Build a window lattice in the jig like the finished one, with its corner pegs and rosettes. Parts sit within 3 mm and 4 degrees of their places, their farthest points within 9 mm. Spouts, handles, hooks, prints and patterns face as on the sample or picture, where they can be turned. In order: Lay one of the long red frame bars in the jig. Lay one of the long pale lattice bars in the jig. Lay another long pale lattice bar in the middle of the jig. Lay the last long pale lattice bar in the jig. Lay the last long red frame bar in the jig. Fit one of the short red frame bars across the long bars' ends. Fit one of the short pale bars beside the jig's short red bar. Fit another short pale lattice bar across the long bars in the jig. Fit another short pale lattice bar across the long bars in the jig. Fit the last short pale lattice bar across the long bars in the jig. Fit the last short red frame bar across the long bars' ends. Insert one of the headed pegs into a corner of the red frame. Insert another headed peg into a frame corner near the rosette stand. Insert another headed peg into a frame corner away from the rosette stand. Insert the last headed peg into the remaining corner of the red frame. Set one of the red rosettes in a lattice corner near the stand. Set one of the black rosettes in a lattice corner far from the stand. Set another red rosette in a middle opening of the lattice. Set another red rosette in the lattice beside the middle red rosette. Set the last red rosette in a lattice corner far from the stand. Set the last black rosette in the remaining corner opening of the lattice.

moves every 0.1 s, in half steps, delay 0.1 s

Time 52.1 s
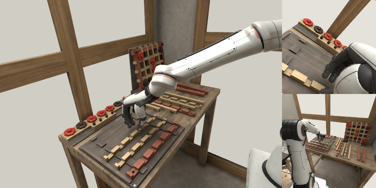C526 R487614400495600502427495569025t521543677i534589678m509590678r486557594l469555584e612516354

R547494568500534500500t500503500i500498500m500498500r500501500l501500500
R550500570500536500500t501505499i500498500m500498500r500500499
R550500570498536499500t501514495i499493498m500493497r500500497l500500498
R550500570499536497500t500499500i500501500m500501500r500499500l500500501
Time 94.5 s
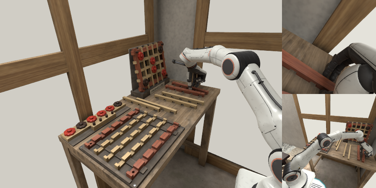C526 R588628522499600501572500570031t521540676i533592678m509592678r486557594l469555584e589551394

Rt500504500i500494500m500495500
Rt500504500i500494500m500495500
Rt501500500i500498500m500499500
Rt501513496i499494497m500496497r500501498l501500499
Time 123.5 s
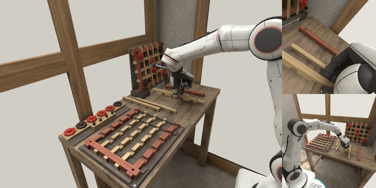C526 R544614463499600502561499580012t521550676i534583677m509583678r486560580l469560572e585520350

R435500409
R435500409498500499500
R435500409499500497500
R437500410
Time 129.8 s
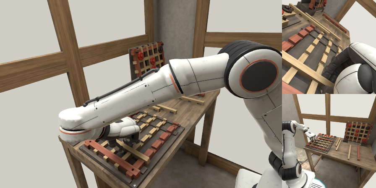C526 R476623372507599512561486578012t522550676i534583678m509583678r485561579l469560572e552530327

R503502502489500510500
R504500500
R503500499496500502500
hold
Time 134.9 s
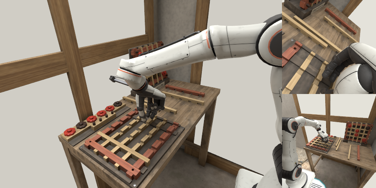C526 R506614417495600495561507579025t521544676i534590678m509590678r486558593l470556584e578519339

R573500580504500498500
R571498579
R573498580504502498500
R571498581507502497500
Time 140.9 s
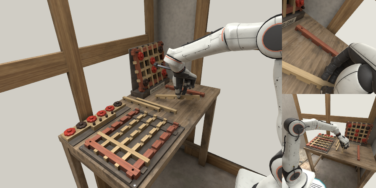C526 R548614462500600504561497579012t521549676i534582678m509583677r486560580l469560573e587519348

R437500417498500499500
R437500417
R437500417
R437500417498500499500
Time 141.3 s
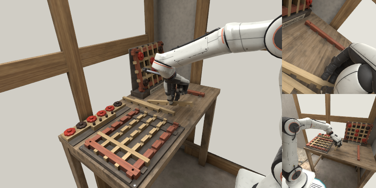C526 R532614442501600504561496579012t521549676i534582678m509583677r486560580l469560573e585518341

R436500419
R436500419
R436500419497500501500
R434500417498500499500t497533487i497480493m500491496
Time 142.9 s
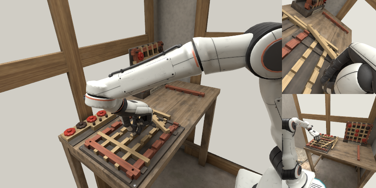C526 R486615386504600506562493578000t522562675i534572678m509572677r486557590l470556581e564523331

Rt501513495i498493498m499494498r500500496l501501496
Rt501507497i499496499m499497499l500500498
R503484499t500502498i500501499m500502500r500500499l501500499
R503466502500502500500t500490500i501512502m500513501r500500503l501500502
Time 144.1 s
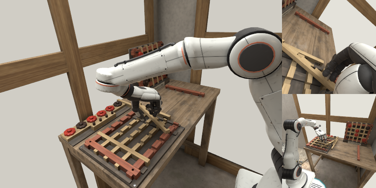C526 R505610413518598511584479550034t521538677i534594678m509594678r486557594l470555585e560527342

R531504544506518494500
R522508528503512495500
R512506515
hold
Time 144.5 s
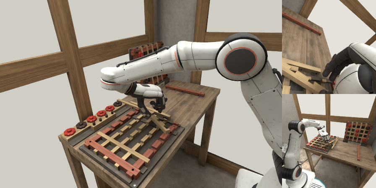C526 R509611418521597511587476543033t521539676i534593678m509594678r486557594l470555585e558530346

hold
hold
R500508500503500499500
R499518502
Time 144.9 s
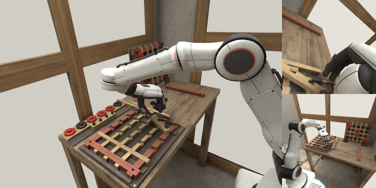C526 R509612418521597512587476543033t521539676i534593678m509594678r486557594l470555585e558530346

R499522502
R502522501
R503520499
R503516499
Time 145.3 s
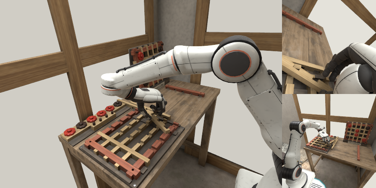C526 R509618418522597512587475543033t521539676i534593678m509594678r486557594l470555585e556531347

R503510499
R501508498
hold
hold
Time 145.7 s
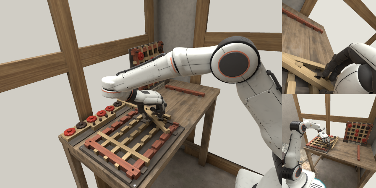C526 R509619418521597512587475543032t521540676i534593678m509594678r486557594l470555585e556532347

Rt500500501i500496500m500497500
Rt500503501i500494500m500495500
Ri499494500m500495500
R504502500t500505500m500495500
Rt500502499i499498499m500499499
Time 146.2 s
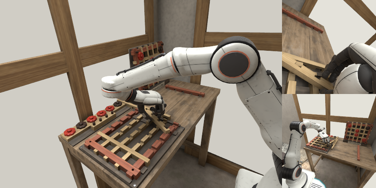C526 R508619418521597512587476543024t521543677i534588678m509589678r486557594l470555585e556532347

Rt501507498i500496499m500497499r500501497l500501497
Rt501512496i499493497m499495497r500500496l501500496
Rt501515495i499492497m499494497r500500496l501501496
Rt501516495i499492497m499494497r500500496l501501496
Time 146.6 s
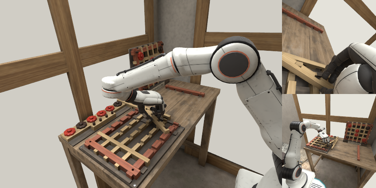C526 R509619418521597512587475543019t522546676i533586678m509586677r486557590l470556582e556532347

Rt501516496i499491498m500494498r500501496l501501496
Rt501507498i499496499r500501496
R503492499t500502500i500498500m500495499r500501496l500501497
R503484499t500497501i500501500m500498499
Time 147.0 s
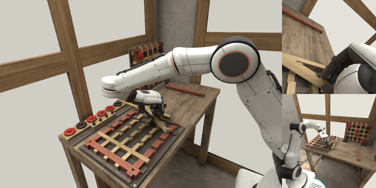C526 R509618418522597512587475543012t522551675i533583677m509586677r486558585l470557577e556531347

R502476501r500502499
R500476500t500503499i500499500m500498499r500501500
R501484498t500505499i500497500m500498500
R503494499t500506499m500497500r499501499
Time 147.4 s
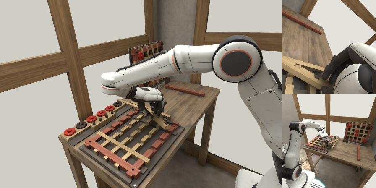C526 R509614418521597512587475543012t522550675i533582677m509586677r486559584l469558576e557531346

Ri500498500m500496499r499501498l500500499
Ri500498499r500501497l500501498
Rt500501500i500499500r500501497l500501497
Rt500499501i500501501m500497499
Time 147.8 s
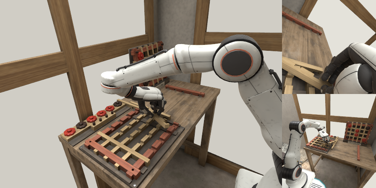C526 R509614419522597512587475543010t522551675i533580676m509586678r486560581l469559574e557531347

R501502498t499498501i500502501r500500501l501499501
R501510498t499498501i500502501m500498500r500499503l501499503
R502514501t500501500r500499505l501498505
R502516501r500499505l501499504
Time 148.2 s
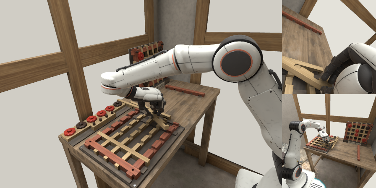C526 R509616418522597512587475543013t521549677i533582678m509584677r486559584l469557576e556531347

R503512499t500501500i500501500m500501500r500498504l501498503
Rt500499500r500499500l500500501
Rt500498500i500502500m500502501r500500499l500500499
Rt500497500i500503500m500503501l500501499
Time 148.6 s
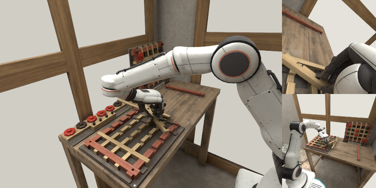C526 R509617419522597512587475543014t521549677i533583678m509584677r486558586l469556579e556531347

Rt500497500i500503500m500504501
Rt500496500i500503500m500505501
Rt500493500i500508500m500510501r500500503l501500502
Rm500510501r500498504l501498504
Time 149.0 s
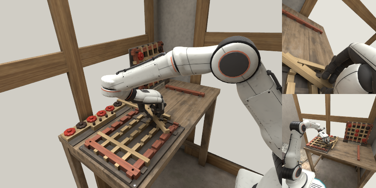C526 R509618418522597512587475543021t521545676i533587678m509588677r486558586l469557578e556532347

Rm500509500r500499506
Rt500498500m500501500r500500503l501499503
Rm500497500r500500503l500500502
Rl500500502
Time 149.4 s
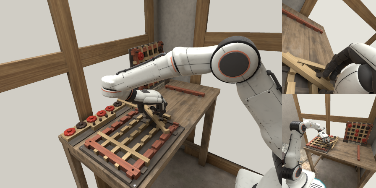C526 R509618418522597512587475543034t521540676i533593678m509597678r486557592l470555582e556531347

hold
hold
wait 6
R503498502499500502500
R505498503498502503500
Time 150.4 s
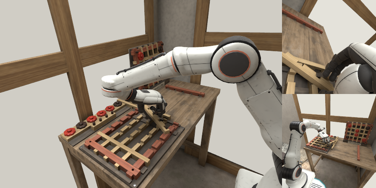C526 R509618419521597512587476543033t521539676i533593678m509594678r486557593l470555584e556531347

R505498503498504503500
R503498502500502504500
R504500500498502506500
R506498502497502505500
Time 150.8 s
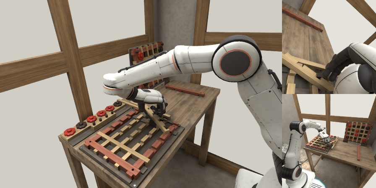C526 R509618419517598510589480542033t521539676i533593678m509594678r486557593l470555584e558531347

R505498503498502503500
R503498502498502503500
R503500502498502506500
R503498502498502506500
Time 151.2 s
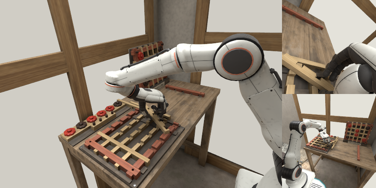C526 R510618420514599508590484541033t521539676i533593678m509594678r486557593l470555584e559530348

R503498502498504503500
R503498502498504503500
R505498503497502505500
R506498502498502506500
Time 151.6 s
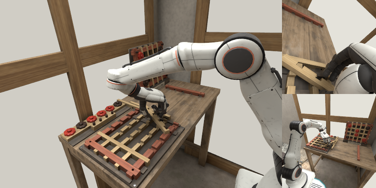C526 R510618420511599506591487539033t521539676i533593678m509594678r486557593l470555584e560529348

R504500500500502504500
R503504502498502503500
R502508501
R503510499
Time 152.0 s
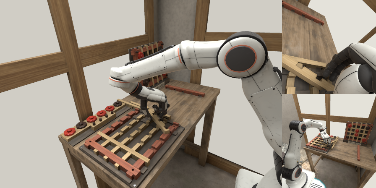C526 R510619420509599505592490538033t521539676i533593678m509594678r486557593l470555584e561529349

R503508499
R503504499
hold
Rt500501500i500498500m500497500
Rt500504500i500496500m500495500
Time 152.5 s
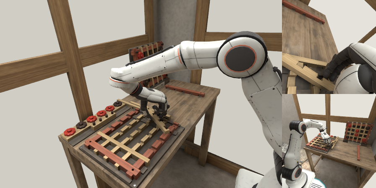C526 R510620420509600505592490538032t521540676i533593678m509593678r486557593l470555584e561529349

Rm500495500
Ri500496500m500495500
Rt500504500i500496500m500495500
Ri500496500m500495500
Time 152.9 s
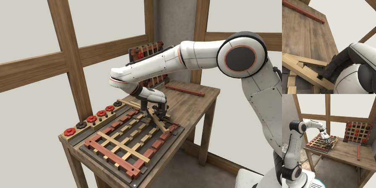C526 R510620420509600505592490538021t521544676i533587678m509586679r486557593l470555584e561529349

Rt500498500i500495500m500500499
Rt501504499i500498499m500497498
Rt502517495i499493497m500491496r499501497l501501498
Rt503529490i498488495m499486494r500500496l501501496
Rt504533488i498486495m499485494r500500496
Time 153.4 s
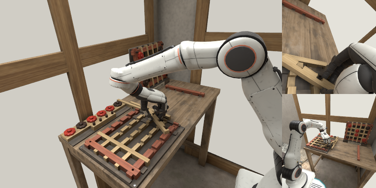C526 R510620420509599505592490538019t521545676i533585677m509585677r486557592l470555583e561529349

Rr500500496l501501496
Rt503531489r500500496l501501497
Rr500501496l501501497
R503500499r500501496l500501497
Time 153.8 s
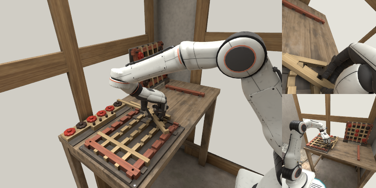C526 R510620420509599505592490538018t521546676i534585677m509585677r486557587l470557578e561529349

R503490499
R503480499i497486495r499501496l500501497
R503472499
R501474498r499501497l500501497
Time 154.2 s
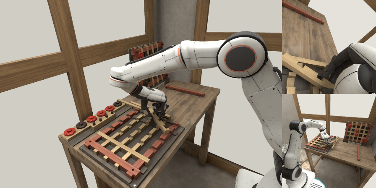C526 R510617420509599505592490538018t521546676i533585677m509585677r486558582l470558575e561529348

R500484500
Rr500502498l500501499
hold
hold
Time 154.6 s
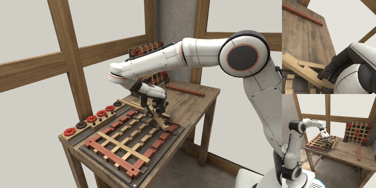C526 R510615420509599505592490538018t521546676i533585677m509585677r486560580l469559572e561528348

R498498492497496505500
R494496484492492512500
R491494477488488519500
R487494475484484521500
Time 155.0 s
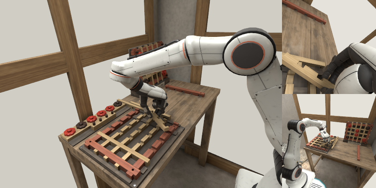C526 R508615417501600500590499543018t521546676i533585677m509585677r486560580l469559572e565526346

R487494473482482524500
R484496469481482526500
R484494469481482526500
R483494470481482526500
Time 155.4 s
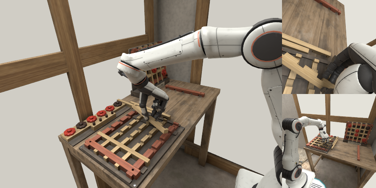C526 R502614409482597483580524555018t521546676i533585677m509585677r486560580l469559572e574521342

R484496469480482528500
R484496469478482526500
R482496469479482525500
R482496469481482526500
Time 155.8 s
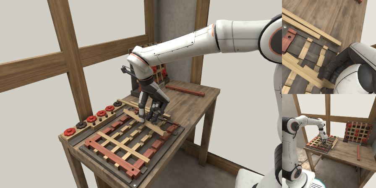C526 R497613401468588466565547560018t521546676i533585677m509585677r486560580l469559572e580518340

R483498470481482526500
R483498470481482526500
R484498473482482524500
R486500477486486522500
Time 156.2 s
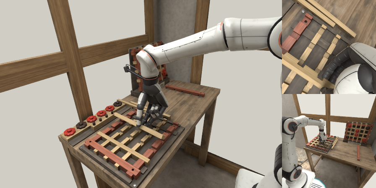C526 R493613395459577451549564560018t521546676i533585677m509585677r486560580l469559572e584517339

R491514485490490515500
R496524491493496507500
R500518496
R503504499500500500500
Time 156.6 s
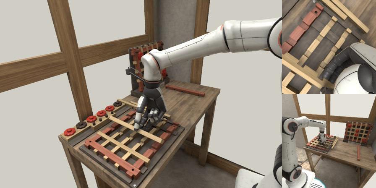C526 R491616392456571445541570558018t521546676i533585677m509585677r486560580l469559572e584517340

hold
hold
R503508499
R504516500500502500500
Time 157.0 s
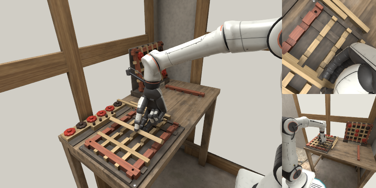C526 R491617392457572445541570559018t521546676i533585677m509585677r486560580l469559572e584517340

R504516500
R503510499t501523492i499489496m499489495r500501500
R503506499t500508498i500496499m500496499
Rt500499500i500501500m500501500r500499500
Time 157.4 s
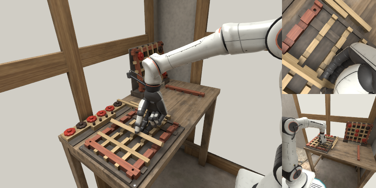C526 R491620392456572446542570558019t521545676i533586677m509585678r486561580l469559572e584518340

Rt500499500i499501500r500499500
Rt500499500i499502500m500502500
Ri500501500
hold
hold
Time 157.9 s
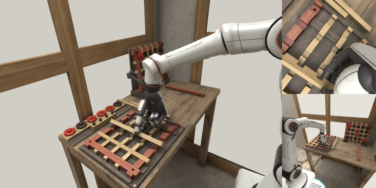C526 R491620392456572446542570558023t521543676i533588678m509587678r486560580l469559572e584518340

Rt500500499i500501500m500502500
R502498501504500498500
R502496504508500495500t500498500i500502500m500503500
R504494505510500492500t500496500i500505500m500506499r500498503l500500503
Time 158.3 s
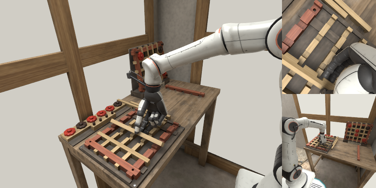C526 R492620393457573447543568559025t521543675i533588677m509589678r486560580l469559572e584518340

R507494507514500490500t500496501i501507500m500506500r500496505l500499505
R507494507516500489500t500496501m500505501r500498508l500498505
R506492509518500487500t500496501i500504501m500504501l502495506
R506492509520500484500t500496500i500503500m500503500r500500504l502497505
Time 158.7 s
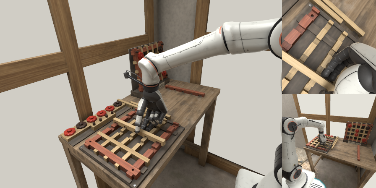C526 R493619395463582455548558566036t521538676i534595677m509595678r486556586l469558578e583517338

R507492507521500482500r500500503l501499505
R507490504524500482500i500502500r500500503l500501504
R505490503524500482500r500500503l500500502
R499488497519500486500r500500503l500500502
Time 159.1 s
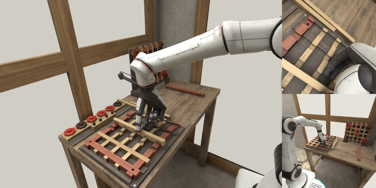C526 R495618397475592470555539574042t521535676i534598678m509598678r486557591l470556584e582517336

R496488491515502488500
R494486487515502488500
R494486484515502488500t500502500i500497500m500498500
R495488482516502486500t500504500i500495500m500495500
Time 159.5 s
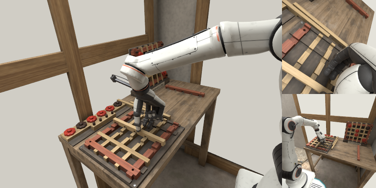C526 R494615396484597482559524577042t521535676i533598678m509598678r486557593l470555585e579518334

R495490482516502486500i500495500
R492492483518502487500t500503500i500495500m500495500
R492492483518502487500t500503500
R495494485513500487500
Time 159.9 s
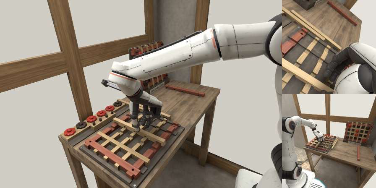C526 R493613392495600497562506578031t521539676i533592678m509591678r486557593l470555585e574519333

R496496491508500491500i500499500m500499500l501500499
R499498494505500496500t501508499i500495499m500496499r500501497l501501497
Rt500499500i500499500m500499500r500501501l501500500
Rt501505499i500498499m500498499r500501499l500500499
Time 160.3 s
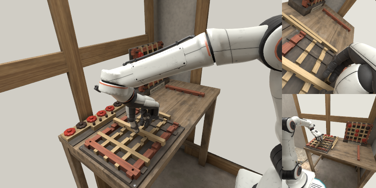C526 R492613391499600501562499578024t522544676i533589678m509589677r486557592l470556583e572520332

Rt500497501i500503501m500503501r499500502l500499502
R503500502t500499501l500500501
R505512503m500502501l500500501
R507524504497498501500i500501500
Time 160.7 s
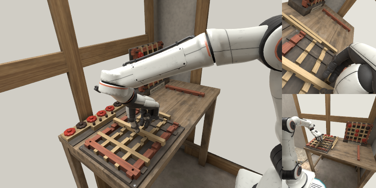C526 R492613391499600501562500578028t522542677i533591678m509591678r486557594l470555585e571520333

R505528503
R503524502
R503514499
hold
